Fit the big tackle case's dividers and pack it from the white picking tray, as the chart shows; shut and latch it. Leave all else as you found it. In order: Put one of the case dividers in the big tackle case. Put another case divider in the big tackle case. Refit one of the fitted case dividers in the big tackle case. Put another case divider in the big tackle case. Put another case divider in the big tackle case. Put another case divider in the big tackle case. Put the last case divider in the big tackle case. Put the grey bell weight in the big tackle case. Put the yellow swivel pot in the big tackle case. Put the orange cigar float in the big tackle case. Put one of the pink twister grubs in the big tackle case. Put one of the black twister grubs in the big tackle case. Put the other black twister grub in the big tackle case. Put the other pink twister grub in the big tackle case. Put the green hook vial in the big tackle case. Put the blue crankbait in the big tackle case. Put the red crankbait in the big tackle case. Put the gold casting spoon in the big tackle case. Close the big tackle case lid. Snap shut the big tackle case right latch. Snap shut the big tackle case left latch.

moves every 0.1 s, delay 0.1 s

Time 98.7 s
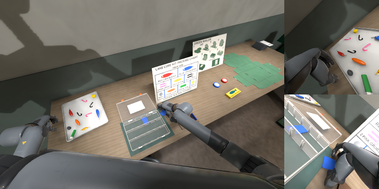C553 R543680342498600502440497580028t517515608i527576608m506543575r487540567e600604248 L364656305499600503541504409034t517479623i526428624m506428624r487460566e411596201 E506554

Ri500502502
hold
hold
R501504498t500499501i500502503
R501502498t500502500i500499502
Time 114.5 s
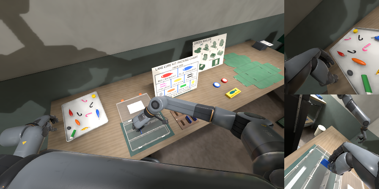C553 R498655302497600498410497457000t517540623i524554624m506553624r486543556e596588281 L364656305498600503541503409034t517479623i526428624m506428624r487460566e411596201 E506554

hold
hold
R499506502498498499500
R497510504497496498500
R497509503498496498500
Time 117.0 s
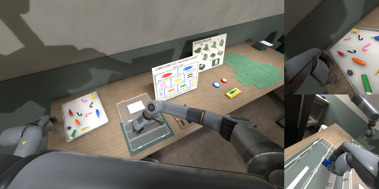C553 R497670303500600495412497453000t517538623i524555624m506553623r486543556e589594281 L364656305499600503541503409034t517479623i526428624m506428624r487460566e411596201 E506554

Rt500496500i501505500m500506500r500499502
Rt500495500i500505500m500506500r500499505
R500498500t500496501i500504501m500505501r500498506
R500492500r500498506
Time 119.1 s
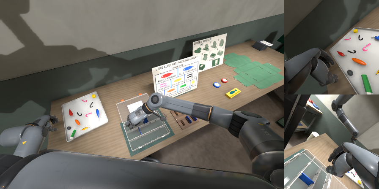C553 R487646305471596497416473452013t517532624i525562625m506562624r487540567e594588282 L364656305499600503541503409034t517479623i526428624m506428624r487460566e411596201 E506554

R484470518504506521500e507500495
R487470523505509521500e507499494
R490471529507512520500e508499493
R496473534507514518500e508499493
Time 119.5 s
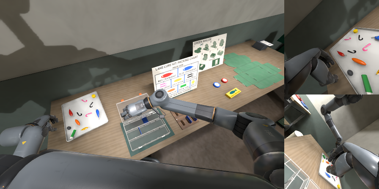C553 R480633314444583508423452458013t517532624i525562625m506562624r487540567e597587281 L364656305499600503541503409034t517479623i526428624m506428624r487460566e411596201 E506554

R502478538507516515500e508499493
R507484541507519512500e509498493
R513492541507520507500e509499492
R519501541505520502500e509499492
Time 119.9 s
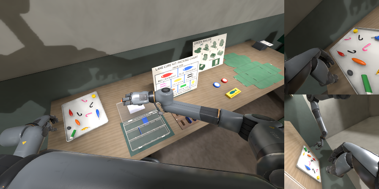C553 R481624331434568530425440471013t517532624i525562625m506562624r487540567e601586278 L364656305499600503541503409034t517479623i526428624m506428624r487460566e411596201 E506554

R525510538504520499500e509498492
R528519531502519495500e509498491
R530526525500517490500e508499491
R529530517499514487500e506501491
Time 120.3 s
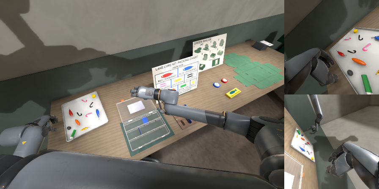C553 R492629347448569550418444491013t517532624i525562625m506562624r487540567e604584276 L364656305499600503541503409034t517479623i526428624m506428624r487460566e411596201 E506554

R527532509498510484500e505503491
R521531499497505482500e502505492
R516527491497500481500e500508492
R511522484496496482500e499509492
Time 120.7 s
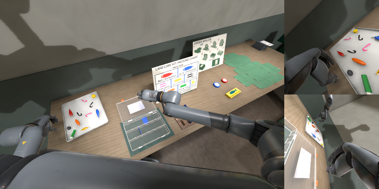C553 R504643350471580553406465502013t517532624i525562625m506562625r487540567e606585273 L364656305499600503541503409034t517479623i526428624m506428624r487460566e411596201 E506554

R507519477495491484500e498508493
R503515474495488487500e498507494
R501511472495486489500e498506495
R500508472495485491500e498506496
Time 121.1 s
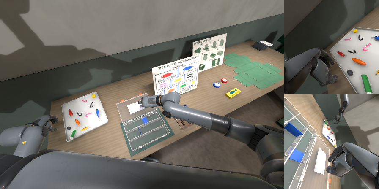C553 R506651339483588544401486490013t517532624i525562625m506562625r487540567e606588269 L364656305498600503541503409034t517479623i526428624m506428624r487460566e411596201 E506554

R499504474496485494500e498505497
R499502476496486496500e499504497
R499500480497488497500e499503498
R499500485498491498500e499502499
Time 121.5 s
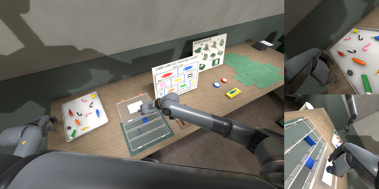C553 R506652328482592535405493470013t517532624i525562625m506562625r487540567e605591267 L364655305499600503541503409034t517479623i526428624m506428624r487460566e411596201 E506554

R499500490498494499500e499501499
R499500494
R500500498499499500500
hold
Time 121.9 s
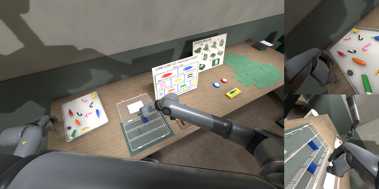C553 R506653324481593532407493463013t517532624i525562625m506562625r487540567e605592267 L364656305499600503541503409034t517479623i526428624m506428624r487460566e411596201 E506554

hold
hold
Rt500499500i500502500
Rt499492501i501510502m500495495
Rt499477502i502525503m500484480
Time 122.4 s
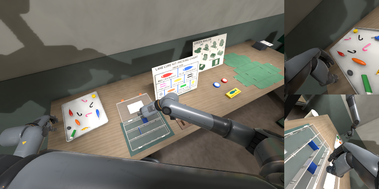C553 R506653324481593531407493463014t517531624i525563625m506561624r487540567e605591267 L364656305499600503541503409034t517479623i526428624m506428624r487460566e411596201 E506554

Rt500467501i503536500m500482464
Rt501466498i503532497m500489461
Rt501476496i502519496m500498472
hold
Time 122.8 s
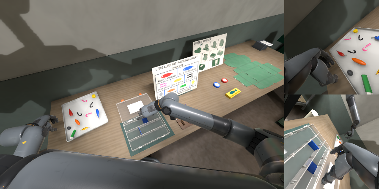C553 R506653324481593531407493463060t517495624i529601625m506543583r487540567e605591267 L364656305499600503541503409034t517479623i526428624m506428624r487460566e411596201 E506554

hold
hold
R500510500t500505501i500495501m500500499
R500519500t500511501i499490501
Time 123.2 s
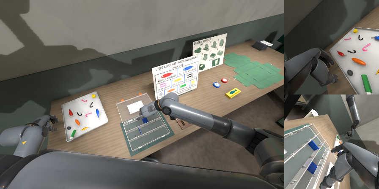C553 R506653324481593531407493463070t517488622i529605624m506544576r487540567e605591267 L364656305499600503541503409034t517479623i526428624m506428624r487460566e411596201 E506554

R500522500t500511501i499489501
R499520500t500511499i499488497
R499516500t500511493i499488491
R500511500t500512488i499489489
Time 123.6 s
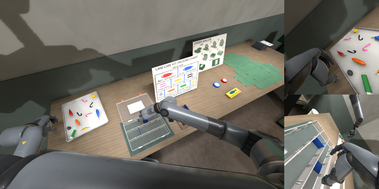C553 R506662324481593531407493463048t517502623i527589624m506544575r487540567e602594266 L364656305499600503541503409034t517479623i526428624m506428624r487460566e411596201 E506554

R500505500t500508497i500498501
Rt499499499i500500498
Rt500501496i500498496
Rt500502498i500496497m500500499r500500499
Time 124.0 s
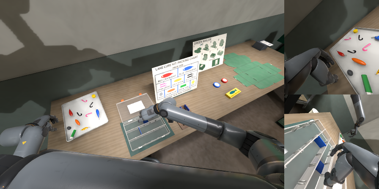C553 R506664324481593531407493463036t517510617i527582618m506544575r487540567e602595266 L364656305499600503541503409034t517479623i526428624m506428624r487460566e411596201 E506554

Rt500500498i500500498m500500501r500500501
Rt500503494i500497494m500500501r500500501
Rt500503499i500498499m500500499r500500499
Rt500500498i500500498m500500499r500500499
Rt499500500i500500499
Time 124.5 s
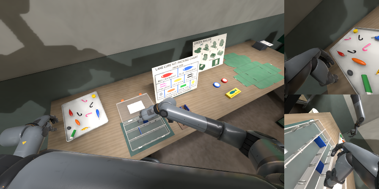C553 R506664324481593531407493463030t517514611i527578612m506544575r487540566e602595266 L364656305499600503541503409034t517479623i526428624m506428624r487460566e411596201 E506554

Rt500504498i500495497m500500499r500500499
Rt500500499i500501500m500500501r500500501
Rt501503499i500498499m500500499r500500499
Rt500499498i500501499m500500501r500500501
Rt500501500i500498499
Rt500506498i500494498m500500498r500500498
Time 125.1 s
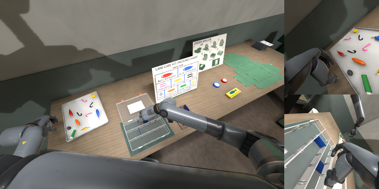C553 R506664324481593531407493463028t517516609i527576610m506544574r487540566e602595266 L364656305499600503541503409034t517479623i526428624m506428624r487460566e411596201 E506554

Rt500499499i500501499m500500501r500500501
Rt500498499i500503500m500500501r500500501
hold
R500503499t500497502i500503502
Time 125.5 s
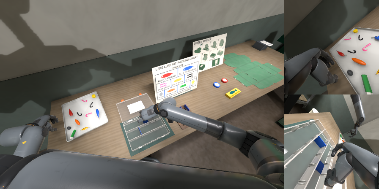C553 R506664324481593531407493463028t517516608i527577609m506544575r487540567e602595266 L364656305499600503541503409034t517479623i526428624m506428624r487460566e411596201 E506554

R500508499
R500512499501500500500t500498501
R500516500
R500517500
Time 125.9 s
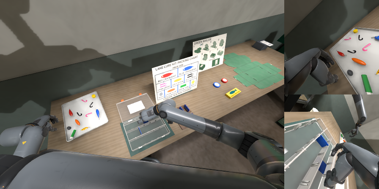C553 R506668324481593532407494463031t517514610i527579611m506544575r487540567e601596266 L364656305499600503541503409034t517479623i526428624m506428624r487460566e411596201 E506554

R500517500
R500515500
R500513500
R500510500
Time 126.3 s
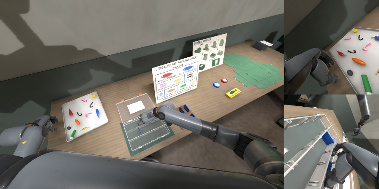C553 R506675324481593532407494463031t517513609i527579611m506544575r487540567e598598266 L364656305499600503541503409034t517479623i526428624m506428624r487460566e411596201 E506554

R500508500
R500506500
hold
R501505500499500500500
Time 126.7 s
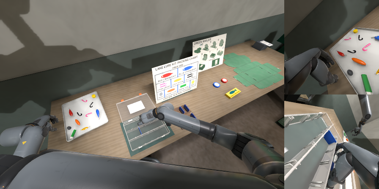C553 R505677325481593533407494463031t517514609i527579610m506544575r487540567e597599266 L364656305498600503541504409034t517479623i526428624m506428624r487460566e411596201 E506554

Ri500501501
R501505500
R501504500t501499502
R501502500i500501501
Rt501505499i500495499
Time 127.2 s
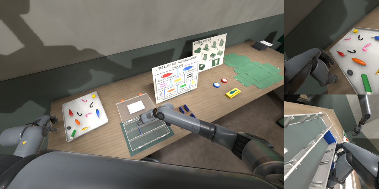C553 R505677324481593532407493463031t517514609i527579610m506544575r487540567e597599266 L364656305499600503541504409034t517479623i526428624m506428624r487460566e411596201 E506554

R500502500
hold
Rt500504500i499496500
Ri500495500
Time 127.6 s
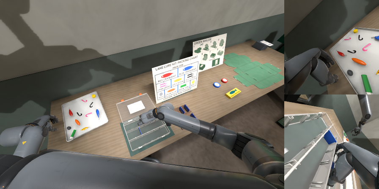C553 R505677324481593532407493463024t517518608i526574609m506544575r487540567e597599266 L364656305499600503541503409034t517479623i526428624m506428624r487460566e411596201 E506554

R501500500t499500500i500495500
Rt500498500i499495500
Ri499495500
Ri500495500
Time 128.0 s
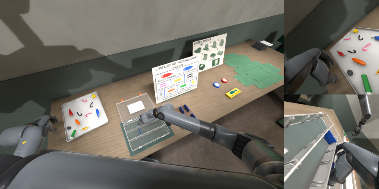C553 R505677324481593532407493463021t517519608i526568609m506544575r487540567e597599266 L364656305499600503541503409034t517479623i526428624m506428624r487460566e411596201 E506554

Ri499495500
Rt500502499i500499499m500500499r500500499
Rt501505499i500497498m500500497r500500497
hold
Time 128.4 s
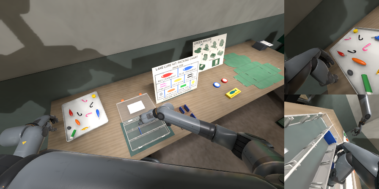C553 R505677324481593532407493463020t517518607i526566609m506544575r487540566e597599266 L364656305499600503541503409034t517479623i526428624m506428624r487460566e411596201 E506554

Ri500495498m500500497r500500497
Rt500502499m500500497r500500497
Rm500500497r500500497
Rm500500497r500500497
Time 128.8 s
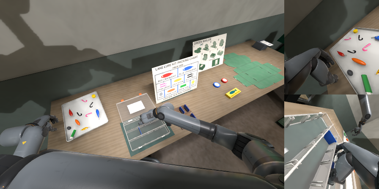C553 R506677324481593532407493463019t517520608i526567609m506544570r487540562e597599266 L364656305499600503541503409034t517479623i526428624m506428624r487460566e411596201 E506554

hold
Rm500500497r500501498
R500499500
R500496500
R500493500m500501498r500501499
R500491500
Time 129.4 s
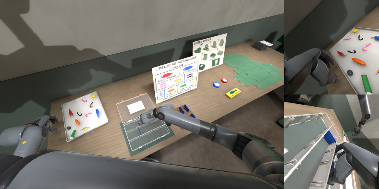C553 R506676324481593532407493463019t517520608i526567610m506544566r487541559e598599266 L364656305499600503541503409034t517479623i526428624m506428624r487460566e411596201 E506554

R500490500i500495498m500500499
R500488500t500501499m500500501
R500486500t500502500i500497499m500499502r500500501
R500484500t500502500i500498500
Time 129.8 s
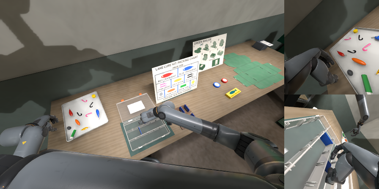C553 R506672324481593532407493463015t517522607i525563608m506545565r487542558e599597266 L364656305499600503541503409034t517479623i526428624m506428624r487460566e411596201 E506554

R501485500i500499501m500499509r500498508
R500486500t500505500i500497501
R500491500i500496501
R500496500t500504500i500496500
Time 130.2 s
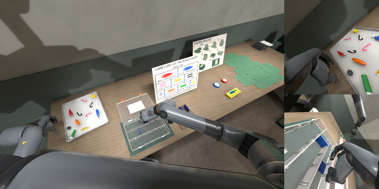C553 R505666324481593532407493463011t517524607i525561609m506543573r487540565e601596266 L364656305499600503541503409034t517479623i526428624m506428624r487460566e411596201 E506554

Rt500504500i500495500
R500500500t500504500i500495500
Rt500504500i500495500
Rt500504500i500495500
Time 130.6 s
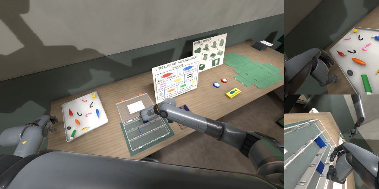C553 R506665324481593532407493463003t517530607i525555609m506543575r487540566e602595266 L364656305499600503541503409034t517479623i526428624m506428624r487460566e411596201 E506554

Rt500504500
Rt500505500
R501500498497501498500t500497500i501511500
R502501496490502495500t500491501i502517500
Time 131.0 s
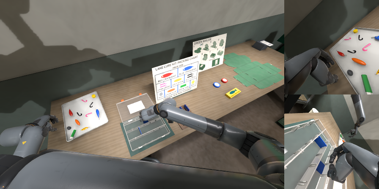C553 R506665324481593532407493463000t517535607i524550609m506543575r487540566e602595266 L364656305499600503541503409034t517479623i526428624m506428624r487460566e411596201 E506554

R503502494486503492500t500485500i502521500
R503502494485504491500t500487500i501517500
R502502495488503494500t500499500i500501500
R501500498494502497500t500498500i500501500
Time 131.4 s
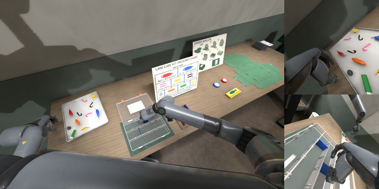C553 R507666321491598516405497468019t517522608i526572609m506543575r487540566e599594270 L364656305498600503541503409034t517479623i526428624m506428624r487460566e411596201 E506554

R501500499t500494500i501505500
Rt500491501i501508501
Rt500494501
hold
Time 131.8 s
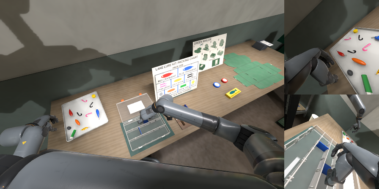C553 R507666320494599510405497470027t517516608i527577609m506543575r487540566e598594271 L364656305499600503541503409034t517479623i526428624m506428624r487460566e411596201 E506554

hold
hold
R500505500
R500513500
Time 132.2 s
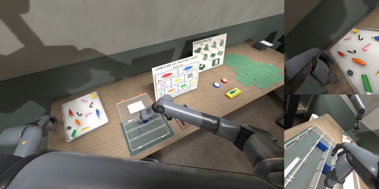C553 R507666320494599511405497470030t517514609i527579610m506543575r487540566e598594271 L364656305499600503541503409034t517479623i526428624m506428624r487460566e411596201 E506554

R500518500
R500519500
R500517500
R500514499
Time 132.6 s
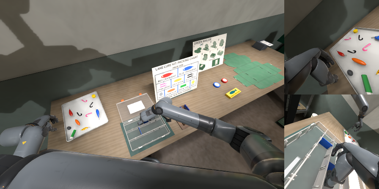C553 R507673320494599510405497470030t517514609i527579610m506543575r487540566e596596271 L364656305499600503541503409034t517479623i526428624m506428624r487460566e411596201 E506554

R500510500
R501509500
R500506500
hold
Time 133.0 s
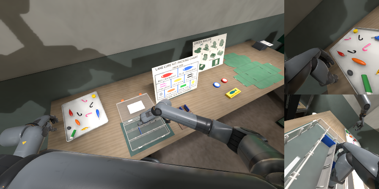C553 R507677321493599511405497470030t517514609i527579610m506543575r487540566e594598271 L364656305499600503541503409034t517479623i526428624m506428624r487460566e411596201 E506554

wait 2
R501503500r500501501
R501502500t500502499i500497499
Rt500504499i500495499
Rt500504499
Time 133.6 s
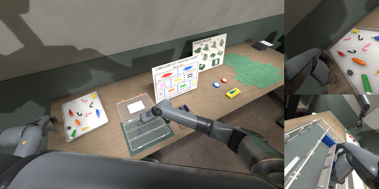C553 R507677321493599511405497470030t517515609i527578610m506543575r487540567e594598271 L364656305499600503541503409034t517479623i526428624m506428624r487460566e411596201 E506554

Rt500505500i499495500
Rt500504500i500495500
Ri500495500
Rt500502500i500495500
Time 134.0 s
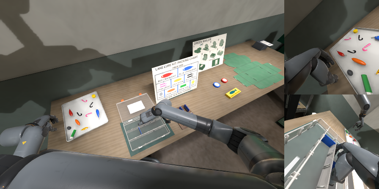C553 R507677321493599511405497470021t517520608i526572609m506543575r487540567e594598271 L364656305499600503541503409034t517479623i526428624m506428624r487460566e411596201 E506554

Rt500498500i500495500
Ri500495500
Ri499495500
Ri499495500
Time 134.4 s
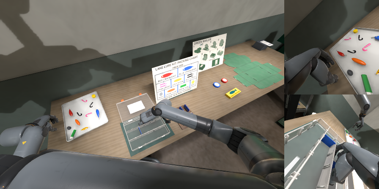C553 R507677321493599511405497470019t517520608i526567609m506543575r487540567e594598271 L364656305498600503541503409034t517479623i526428624m506428624r487460566e411596201 E506554

Ri499495500
Ri499495500
Ri499495500
Ri499494500
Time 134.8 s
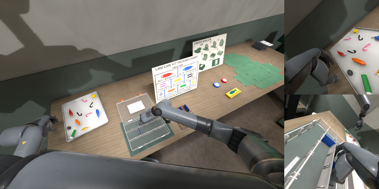C553 R507677321493599511405497470017t517519608i525561609m506543575r487540567e594598271 L364656305498600503541503409034t517479623i526428624m506428624r487460566e411596201 E506554

Ri499494500
Ri499494499
Rt500501499
Rt500504499i500498498m500500499r500500499
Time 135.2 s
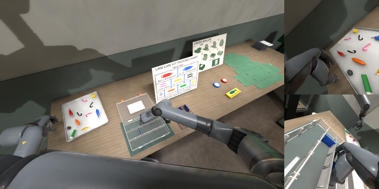C553 R507677321493599511405497470013t517519608i525554610m506543575r487540567e594598271 L364656305499600503541503409034t517479623i526428624m506428624r487460566e411596201 E506554

Rt501506499i500497498m500500497r500500497
Rt500505499
Ri500497499m500500497r500500497
Rt500502500i500497499m500500497r500500497
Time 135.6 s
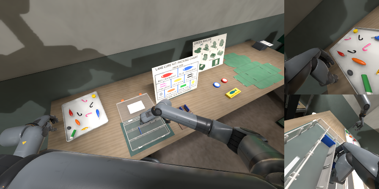C553 R507677321493599511405497470006t518524607i524551608m506544572r487540564e594598271 L364656305499600503541503409034t517479623i526428624m506428624r487460566e411596201 E506554

Rt500502500m500500497r500500497
Rt500502500i500498500m500500497r500500497
Rt500502500i500498500m500500497r500500497
Rt500502500i500498500m500500497r500501498
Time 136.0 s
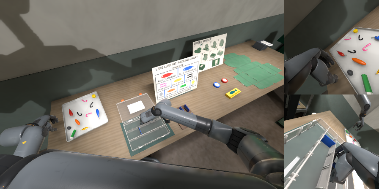C553 R507677321493599511405497470003t518527607i524549607m506544569r487541561e594598271 L364656305499600503541503409034t517479623i526428624m506428624r487460566e411596201 E506554

Rt500502500r500501498
Rt500503500m500501498
Rr500501499
Rt500502500
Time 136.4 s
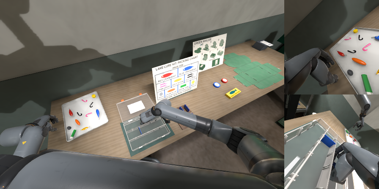C553 R507677321494599511405497470000t518530607i524548607m506544565r487542559e594598271 L364656305499600503541503409034t517479623i526428624m506428624r487460566e411596201 E506554

Rt500502499
Rt500502499
Rt500502500
hold
Rt500501500
Rt500501500
R502501500
R502498500500500499500
R502494500500500498500
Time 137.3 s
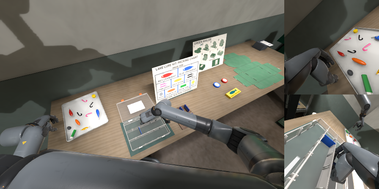C553 R507677321494599511405497470000t518533606i524548607m506545565r487542558e594598271 L364656305499600503541503409034t517479623i526428624m506428624r487460566e411596201 E506554

R501494499t500496501i501506501m500500502r500499501
R501497499t500490502i502519502m500500506r500499505
Rt499483501i502524502m500500506r500499505
Ri502524500m500500506r500500506
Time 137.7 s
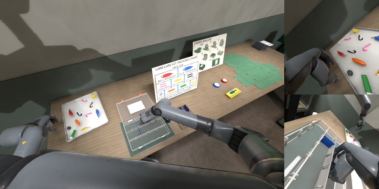C553 R508675320495599511405499470003t518530607i525554608m506544567r487541560e595597271 L364656305499600503541503409034t517479623i526428624m506428624r487460566e411596201 E506554

Ri502518499m500500505r500499504
Rt500497500i501512499r500499503
Ri500505499
Ri500498500
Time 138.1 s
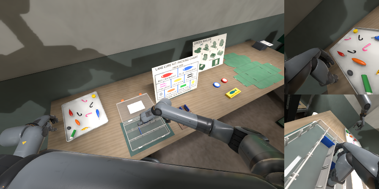C553 R508675320495599511405499470029t517516608i527581608m506544574r487540566e595597271 L364656305499600503541503409034t517479623i526428624m506428624r487460566e411596201 E506554

R500503500i499495501
R500506500
R500507500
R500506500i500499500
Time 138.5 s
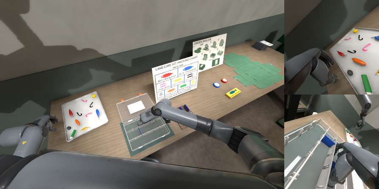C553 R508677320495599511405499470028t517516608i527578609m506544575r487540567e595598271 L364656305499600503541503409034t517479623i526428624m506428624r487460566e411596201 E506554

Ri500499500
hold
hold
R500500499
